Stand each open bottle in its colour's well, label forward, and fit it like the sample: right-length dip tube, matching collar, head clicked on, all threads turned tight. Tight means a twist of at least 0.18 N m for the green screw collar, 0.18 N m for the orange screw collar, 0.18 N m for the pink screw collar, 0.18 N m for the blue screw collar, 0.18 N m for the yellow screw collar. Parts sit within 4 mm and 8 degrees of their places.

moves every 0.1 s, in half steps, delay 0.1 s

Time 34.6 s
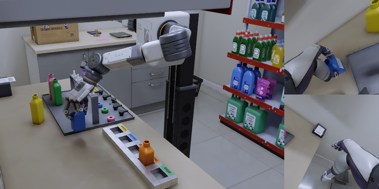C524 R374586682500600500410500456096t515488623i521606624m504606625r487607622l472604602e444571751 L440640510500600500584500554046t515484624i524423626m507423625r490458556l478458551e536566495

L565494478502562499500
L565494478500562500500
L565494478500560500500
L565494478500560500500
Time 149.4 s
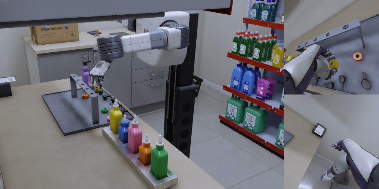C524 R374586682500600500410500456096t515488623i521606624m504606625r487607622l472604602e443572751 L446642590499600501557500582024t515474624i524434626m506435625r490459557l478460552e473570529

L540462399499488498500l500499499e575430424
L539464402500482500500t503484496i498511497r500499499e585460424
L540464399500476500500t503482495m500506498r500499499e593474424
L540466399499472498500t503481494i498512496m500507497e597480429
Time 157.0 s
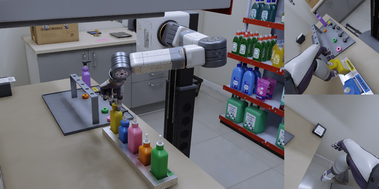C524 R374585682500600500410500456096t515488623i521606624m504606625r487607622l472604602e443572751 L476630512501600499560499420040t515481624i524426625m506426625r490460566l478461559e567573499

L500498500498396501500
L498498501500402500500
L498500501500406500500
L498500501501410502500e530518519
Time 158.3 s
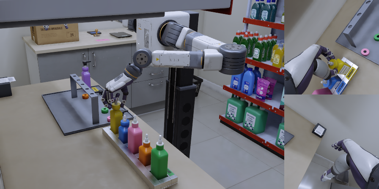C524 R374585682500600500410500456096t515488623i521606624m504606625r487607622l472604602e443572751 L476630512500600499599500510029t515474624i524430625m506430625r490460566l478461560e582579505

L500502500500528500500t500502500m500504500
L500502500500554500500i499500500m500501500
L500502497500574500500t500493498i499503499m500501499r500500499l501500499
L500500497502584499500t500484496i499506498m500504498r500500497l501500497
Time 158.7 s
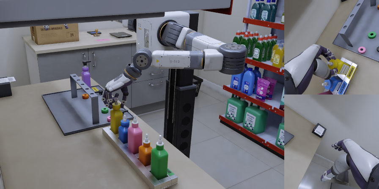C524 R374585682500600500410500456096t515488623i521606624m504606625r487607622l472604602e443572751 L476630512501600499598499478027t516475624i524433625m506432625r490460566l478461559e581578504

L499500498500594500500t501480494i499509497m500507497
L498500501500604500500t500482495m500508497r500500497l501500497
L498500501500610500500i499509498r500500497
L498500501500612500500l500500498e401462472
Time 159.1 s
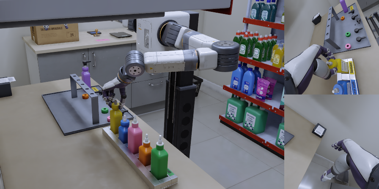C524 R374585682500600500410500456096t515488623i521606624m504606625r487607622l472604602e443572751 L476630512500600499567499426024t516472623i524434625m506432624r491460562l479461556e568573499

L498500501500614500500r499500497l500500498
L500500500500614500500m499508498l500500498
L500502500502614499500r500499497l500499498e394470491
L500502500500612500500
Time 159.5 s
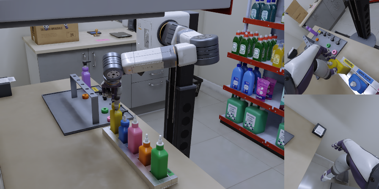C524 R374586682500600500410500456096t515488623i521606624m504606625r487607622l472604602e443572751 L476630512499600500494500400024t515472624i524434625m506432625r490460559l479461553e547567495

L500500500499612498500
L501500502499614498500i498509497r500499498l500499499e420482506
L501500502499612498500
L500500500499610498500
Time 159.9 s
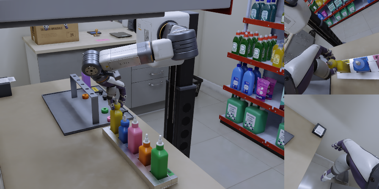C524 R374585682500600500410500456096t515488623i521606624m504606625r487607622l472604602e443572751 L476630512499600500418499442024t515472624i523434625m506432625r490458556l478459552e531563496

L500500500499588498500r499498499l500499499e466492506
L500500500500546500500
hold
hold
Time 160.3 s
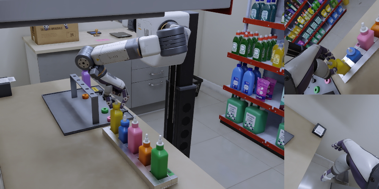C524 R374586682500600500410500456096t515488623i521606624m504606625r487607622l472604602e443572751 L476631512499600500402499479024t515472624i523434625m506432625r490457556l478458551e527562497

hold
hold
Lt500492498i500505499m500504499
L500500500500494500500t501500500i500501500m500501500
L500500500500470500500t500502500i500498500m500498500
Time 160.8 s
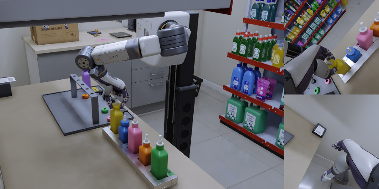C524 R374586682500600500410500456096t515488623i521606624m504606625r487607622l472604602e443572751 L476631512499600500402499478025t515472624i524434625m506432625r490457556l478458551e527562497

L500500500500442500500t500504500i500496500m500496500e516504497
L502500499500416500500i500495500m500495500
L502500499500396500500t500503500m500497500
L502500499500388500500t500502500r500501502l500501501e569512493
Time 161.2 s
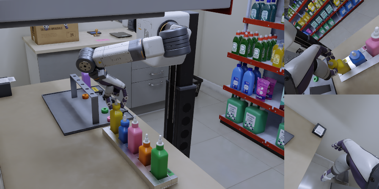C524 R374586682500600500410500456096t515488623i521606624m504606625r487607622l472604602e443572751 L476631512499600500422499437033t515476624i524429625m506427625r490457556l478458551e533564496

L503500500500384500500t500502500i500499500
L501500502500386500500t500502500i500499500m500499500r500502506l501502505
L501500502501386502500t500502501i500499500r500501504l501501503e603520506
L502500499500386503500i500499500m501499500r500503504l501502504
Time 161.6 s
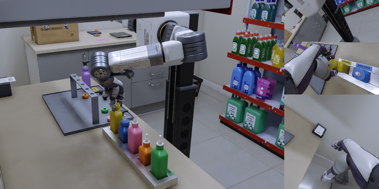C524 R374585682500600500410500456096t515488623i521606624m504606625r487607622l472604602e443572751 L476631512500600499493499400037t515479624i524427625m506427625r490459560l478460554e551568496

L500500500498384501500r500502504l501501504
L501500502500384500500
L501498502500386503500l500500503
L500498500500394503500r500499501
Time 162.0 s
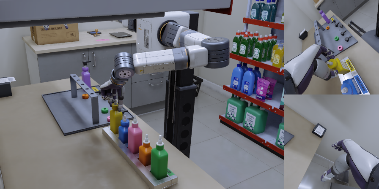C524 R374585682500600500410500456096t515488623i521606624m504606625r487607622l472604602e443572751 L476631512501600500568499427039t515480625i524427625m507426625r490461564l479461558e572575501

L498498501498404501500r500499501
L498500501500408500500r500499501
L498500501500410500500
L500500500500410500500e511510509
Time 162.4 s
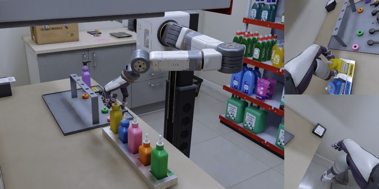C524 R374585682500600500410500456096t515488623i521606624m504606625r487607622l472604602e443572751 L476631512501600500600499494039t515480625i524427625m507426625r490460566l478461560e582578505

L500500500500410500500
L499498498498410501500
L499500498498422501500
L497500500498456501500
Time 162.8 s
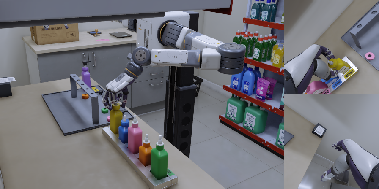C524 R374585682500600500410500456096t515488623i521606624m504606625r487607622l472604602e443572751 L476631512501600500588499547039t515480625i524427625m507426625r490460566l478461560e578577503

L499500498
L500500500500498500500
hold
L500500500
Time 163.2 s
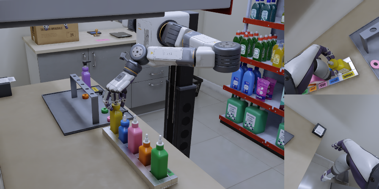C524 R374585682500600500410500456096t515488623i521606624m504606625r487607622l472604602e443572751 L476630512500600500582500558039t515480625i524427625m507426625r490460566l478461560e576576502

Lt500490500i500509500m500509500
L498502501502500499500t500488500i500512500m500512500
Lt500494500i500505500m500506500
Lt501488496i499504498m499502498r500500499l501499499
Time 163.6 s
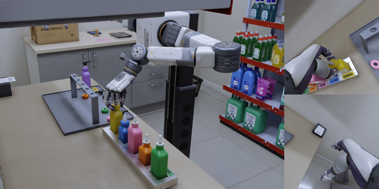C524 R374585682500600500410500456096t515488623i521606624m504606625r487607622l472604602e443572751 L476631512501600500582499558026t514475625i524433626m507434626r490460566l478461560e576576502

L500502500500510500500t503475491i498509496m499507496r500500497l501500497
L500500500500536500500t504468487i498515495m499512494l501500497
L500500500500562500500t504472489i498517495r500500497l501500497
L502500499500578500500t503472489i498519495m500514495r500500497l501500497
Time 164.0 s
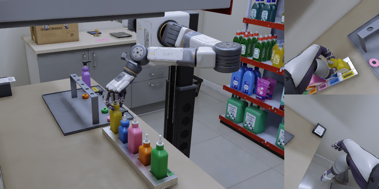C524 R374586682500600500410500456096t515488623i521606624m504606625r487607622l472604602e443572751 L476631512501600500590499544023t515470624i524431625m506433624r490460563l479461557e580578504

L502500499500584500500
L499500498500588500500i497519494m500513495r500500497l500500498
L499500498500588500500
L500500500500592500500t504471488r500499497l500499498
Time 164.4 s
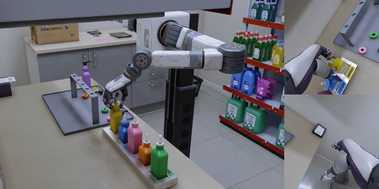C524 R374585682500600500410500456096t515488623i521606624m504606625r487607622l472604602e443572751 L476631512501600499599499486023t515471624i524432625m506434624r490460560l479461554e580578504

L501500502500596500500
L500500503500604500500
Re502500499 L498500501500608500500r500499499l500499499e416466470
L498500501500608500500
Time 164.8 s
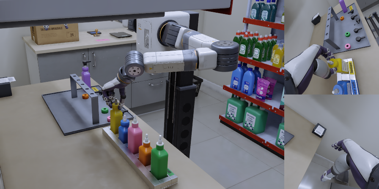C524 R374585682500600500410500456096t515488623i521606624m504606625r487607622l472604602e443572751 L476631512500600499560499420023t515471624i524432625m506434624r490459557l479460552e568573499

L500500500500610500500e398464477
L500502500502604499500r499499499l500499499
L500500500500584500500
L498500501500566500500e441484496
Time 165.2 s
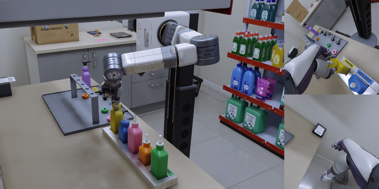C524 R374586682500600500410500456096t515488623i521606624m504606625r487607622l472604602e443572751 L476631512499600500494500400023t516471624i523432625m506435624r490458556l478458551e549568495

L501500502500556500500
L500500500499554498500t500471489m500511496r500499499
L502500499499556498500t497471488m500510496
L500500500500552500500e460488503
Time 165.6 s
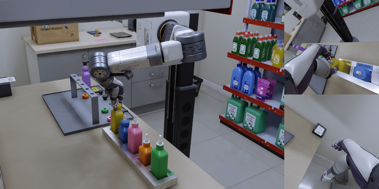C524 R374585682500600500410500456096t515488623i521606624m504606625r487607622l472604602e443572751 L476631512499600500460499408022t521471624i523431625m505437624r490457556l478458551e540566495

L502500499500538500500t493471488
L502500499500496500500t490471488i499521494m501507497
hold
Lt488471488
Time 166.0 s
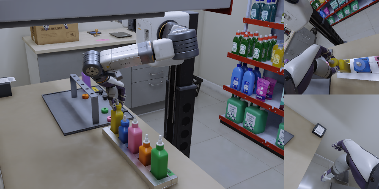C524 R374586682500600500410500456096t515488623i521606624m504606625r487607622l472604602e443572751 L476631512499600500450500413022t522470624i525431626m505437624r490457556l478458551e538565495

hold
hold
Lt488472488
hold
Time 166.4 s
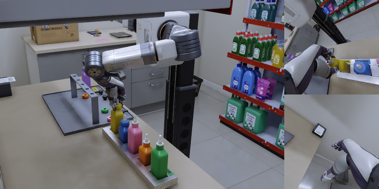C524 R374586682500600500410500456096t515488623i521606624m504606625r487607622l472604602e443572751 L476631512499600500451500413022t522470624i525431626m505437624r490457556l478458551e538565495

Lt487471488
L501500502500500500500t493485495i498510497m501504498
L501500502500494500500t501500500i500501500m500501500
L500500500499490498500t501502500i500498500m500498500
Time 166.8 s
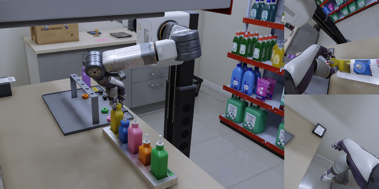C524 R374586682500600500410500456096t515488623i521606624m504606625r487607622l472604602e443572751 L476631512499600500453500412023t521472624i525430626m505436624r490457556l478458551e539565495

L500500500499488498500t500503500i500496500m500496500
L500486500500490500500t498509500i500491500m500490501r500501502l500501501
L500464500t495510500i499492500m501488501r500502506l501503503
L505446503t495506500i499498499m501493500r500501504l500501504
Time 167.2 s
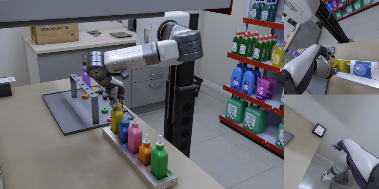C524 R374586682500600500410500456096t515488623i521606624m504606625r487607622l472604602e443572751 L476629512499600500459500409037t521478624i525424626m504429625r490458557l478459551e541565495

L514442509t496502500i499502499m501498500r500502504l500501503
L524444516t497500500i499503500r500501505l500499504
L535454520l501501504
L526472533500490500500m501500500r500499503l501501504
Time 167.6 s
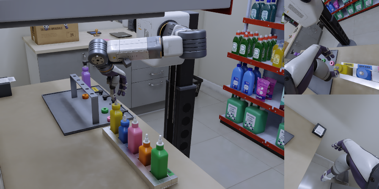C524 R374586682500600500410500456096t515488623i521606624m504606625r487607622l472604602e443572751 L479618514499600500459499409043t516482624i524424625m506425625r490460564l478460557e547564496

L501494550500474500500r500500502e520498501
L475520566502462499500r500500501e503498500
L461542577502456499500e489500499
L456554581502456499500
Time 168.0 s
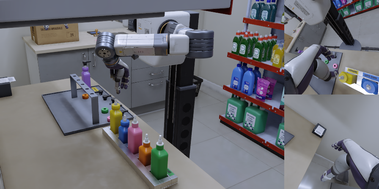C524 R374585682500600500410500456096t515488623i521606624m504606625r487607622l472604602e443572751 L479618525499600500477499403042t515482624i524425625m507425625r490460566l479461560e549564496

L455556582500456500500
L455556582500456500500
L455556582501454502500
L455558582501454502500e457502500
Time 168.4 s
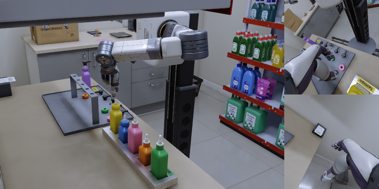C524 R374585682500600500410500456096t515488623i521606624m504606625r487607622l472604602e443572751 L468631544501600499512499401042t515482624i524425625m507425625r490460566l479461560e542565495

L455558582501456502500e444494503
L455564579501454502500
L458572571500452500500e437504504
L469572553501456502500e450520504
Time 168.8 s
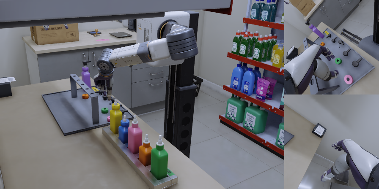C524 R374586682500600500410500456096t515488623i521606624m504606625r487607622l472604602e443572751 L460641558501600500540499408042t515482624i524425625m507425625r490460566l479461560e530565496

L482564531501466502500e473534500
L495546512500478503500e493534498
L500522503500490503500e497514500
Le498502501
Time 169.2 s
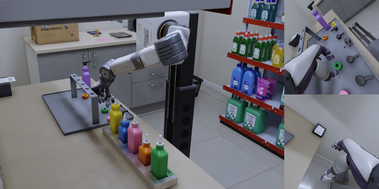C524 R374585682500600500410500456096t515488623i521606624m504606625r487607622l472604602e443572751 L457653564501600500558499419042t515482624i524425625m507425625r490460566l479461560e526570496

hold
hold
L499516498
L499532498
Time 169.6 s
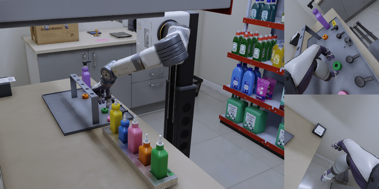C524 R374586682500600500410500456096t515488623i521606624m504606625r487607622l472604602e443572751 L457654564500600500558500419042t515482624i524425625m507425625r490460566l479461560e526570496

L500542500
L498536501
L500522500e499520498
hold
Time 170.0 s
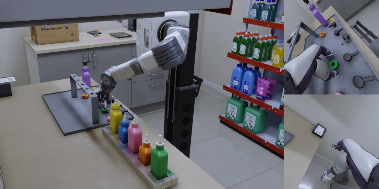C524 R374585682500600500410500456096t515488623i521606624m504606625r487607622l472604602e443572751 L457661564501600500558500419042t515482624i524425625m507425625r490460566l479461560e524574497

hold
hold
Lt500495500i500506500m500505500
Lt500489500i500512500m500512500
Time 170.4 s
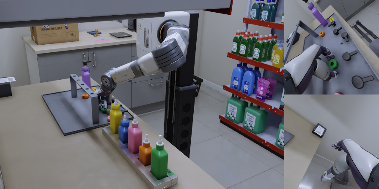C524 R374585682500600500410500456096t515488623i521606624m504606625r487607622l472604602e443572751 L457661564500600500558500419036t515479624i524428626m507427625r490460566l479461560e524575496

Lt500489500i500511500m500511500
Lt500497500i500506500m500505500
Lt500497499i500503499
Lt501488497i499506498m499504498r500500498l500499498
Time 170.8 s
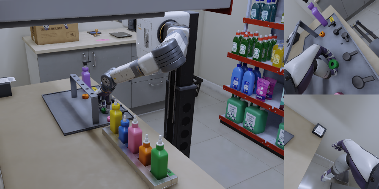C524 R374585682500600500410500456096t515488623i521606624m504606625r487607622l472604602e443572751 L457661564500600500558500419027t515476625i524434626m507434626r490460566l479461560e524574496

Lt502480495i499509497m499508497r500500497l501500497
Lt502478494i498511497m499509497r500500497l501500497
Li498512496m500510496r500500497l501499497
Lt502479493i498513496r500500497l501500498
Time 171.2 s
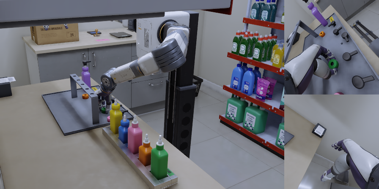C524 R374585682500600500410500456096t515488623i521606624m504606625r487607622l472604602e443572751 L457661564500600500558500419024t515474624i524434626m506435625r490460562l479461556e524574496

Lt501485496i499510498m500506498r500500497l500500498
Lr500500497l500500498
Ll500500498
L500498500r500499497l500499498
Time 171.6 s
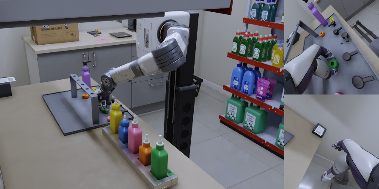C524 R374585682500600500410500456096t515488623i521606624m504606625r487607622l472604602e443572751 L457661564500600500558500419024t515474624i524434626m506435625r490460559l479460553e524574496

L505480503
L511458506
L520436511t502485496r500499499l500499499
L528424510500498500500
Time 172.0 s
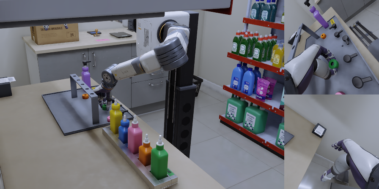C524 R374586682500600500410500456096t515488623i521606624m504606625r487607622l472604602e443572751 L459653565500600500558500419024t515474624i524434626m506435625r490459557l478459552e528572496

L533414490500494500500e567468495
L537410463500488500500t502484496i498510497m500507498r499499499e597476495
L550426438500482500500t502482495i498511496m500508497e626494502
L562446422500478500500t502479494i498513496m500509497r499498499e644516513
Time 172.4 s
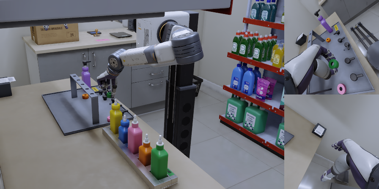C524 R374586682500600500410500456096t515488623i521606624m504606625r487607622l472604602e443572751 L469635557499600500566500425024t515474624i524435626m506435625r490458556l478459551e547567495

L569466411502476499500m500509496
L569478408502472499500r500499500
L568482404499466498500
L565482404499458498500
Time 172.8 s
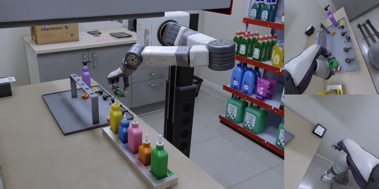C524 R374585682500600500410500456096t515488623i521606624m504606625r487607622l472604602e443572751 L483629538499600500581501441024t515474624i524435626m506436625r490457556l478459551e577577503

L559484404499446498500
L553484406500438497500
L546486412500434497500e565536557
L538488419499434498500e552534550
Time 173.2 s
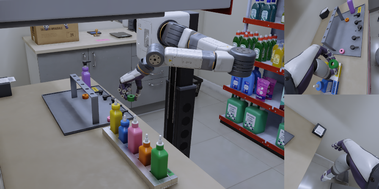C524 R374585682500600500410500456096t515488623i521606624m504606625r487607622l472604602e443572751 L493627522500600501597500475024t515474624i524435626m506436625r490457556l478459551e596586516

L532488421499434498500
L532486421499434498500
L532486424499434498500
L534486426500432500500e518510521
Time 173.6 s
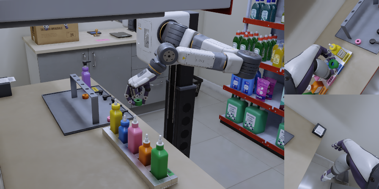C524 R374586682500600500410500456096t515488623i521606624m504606625r487607622l472604602e443572751 L499624506500600501597500522024t515474624i524435626m506436625r490457556l478459551e603589523

L534488426500434500500e509510513
L532486424499434498500e503504503
L529486424499434498500e495498494
L527488424499432498500e490494485
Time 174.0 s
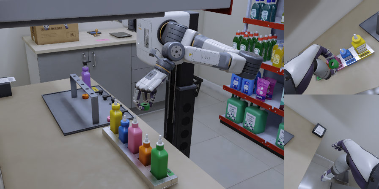C524 R374585682500600500410500456096t515488623i521606624m504606625r487607622l472604602e443572751 L506621490500600501576499564024t515474624i524435626m506436625r490457556l478459551e604590525

L522488422500432500500e483488478
L521488421500434500500e478482472
L518486420499434498500e469480464
L516488420499434498500
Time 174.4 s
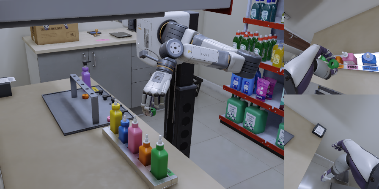C524 R374586682500600500410500456096t515488623i521606624m504606625r487607622l472604602e443572751 L511618474499600501538499592024t515474624i524435626m506436625r490457556l478459551e600587519

L513486420499432498500
L513488420500434500500
L513488420500434500500
L514488422500434500500t502481495i498511497m500506498
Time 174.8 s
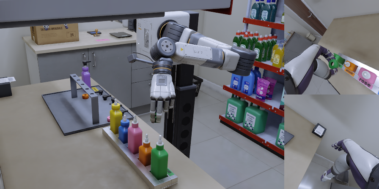C524 R374585682500600500410500456096t515488623i521606624m504606625r487607622l472604602e443572751 L514616458499600501491499600024t515474624i524435626m506436625r490457556l478459551e590582511

L514492424499434498500t502479494i498512496m500507497
L510500433499436498500t502478493i498513496m500508497
L506514455499446498500
L503526482499460498500
